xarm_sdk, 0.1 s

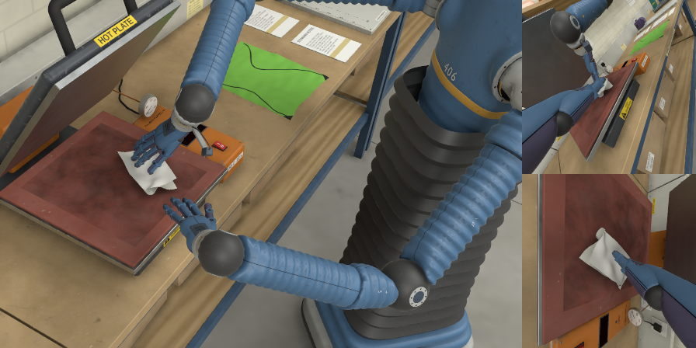R 773 -22 1011, -44 -36 -82, 89 -23 -38, 31, tips 62 120 84, 27 161 110, 5 172 117, -19 163 112. L 815 291 998, 3 -27 -96, -14 95 -27, 31, tips 62 -120 84, 27 -161 111, 4 -172 118, -18 -159 117. Camera 1074 1242 2157, -27 -68 -68, -95 28 11
right.set_servo_cartesian([772.9, -21.6, 1011.4, -154.9, 25.0, 86.7])
right.set_gripper_position(229)
right.move_thumb(61.8, 120.3, 83.8)
right.move_index(27.2, 161.5, 110.4)
right.move_middle(4.7, 171.9, 117.2)
right.move_ring(-18.8, 162.5, 112.1)
left.set_servo_cartesian([814.8, 290.7, 997.5, -164.3, -0.3, -171.7])
left.set_gripper_position(228)
left.move_thumb(61.9, -120.0, 83.7)
left.move_index(27.3, -160.6, 111.3)
left.move_middle(4.0, -171.9, 117.6)
left.move_ring(-18.1, -158.9, 117.2)

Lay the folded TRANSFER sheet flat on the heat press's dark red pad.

right.set_servo_cartesian([761.7, -23.2, 1007.9, -154.2, 25.3, 84.0])
right.set_gripper_position(219)
right.move_thumb(62.0, 120.0, 83.9)
right.move_index(27.5, 161.1, 110.9)
right.move_middle(4.6, 172.4, 118.5)
left.set_servo_cartesian([814.4, 290.4, 994.8, -164.4, -0.4, -171.7])
left.move_thumb(62.1, -119.9, 83.7)
left.move_index(26.6, -160.8, 110.7)
left.move_middle(4.0, -172.2, 118.2)
left.move_ring(-18.6, -162.5, 111.8)
